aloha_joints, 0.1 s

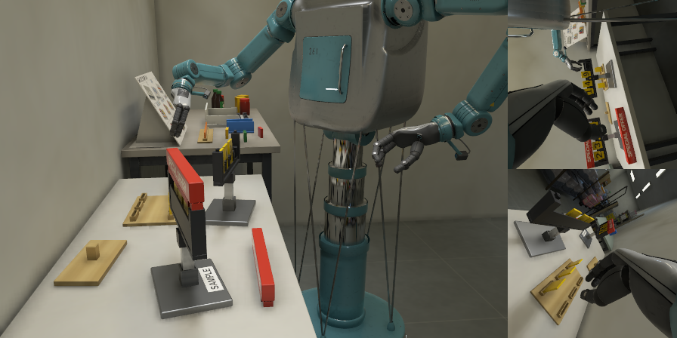R joints 22 46 -25 101 68 -53 -51, 493 -250 968, 34 -1 -94, 41 90 14, 18, tips 15 31 125, 21 63 126, 4 63 126. L joints -19 94 -63 121 70 52 -84, 236 342 944, 82 4 -58, -17 97 -17, 33, tips 15 -23 124, 21 -71 125, 4 -71 125. Torso joints 420. Base. Camera 1103 992 1216, -57 -78 -26, -81 59 -1
[-0.328, 1.635, -1.103, 2.111, 1.214, 0.903, -1.471, 0.35, 0.015, -0.023, 0.124, 0.021, -0.071, 0.125, 0.004, -0.071, 0.125, 0.383, 0.796, -0.429, 1.760, 1.195, -0.925, -0.883, 0.18, 0.015, 0.031, 0.125, 0.021, 0.063, 0.126, 0.004, 0.063, 0.126, 0.420, 0.000, 0.000, 0.000]

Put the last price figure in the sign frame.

[-0.328, 1.634, -1.103, 2.110, 1.213, 0.903, -1.470, 0.35, 0.016, -0.023, 0.124, 0.021, -0.071, 0.125, 0.004, -0.072, 0.125, 0.518, 0.699, -0.509, 1.704, 0.948, -1.130, -0.463, 0.19, 0.015, 0.030, 0.125, 0.021, 0.064, 0.126, 0.004, 0.063, 0.126, 0.420, 0.000, 0.000, 0.000]
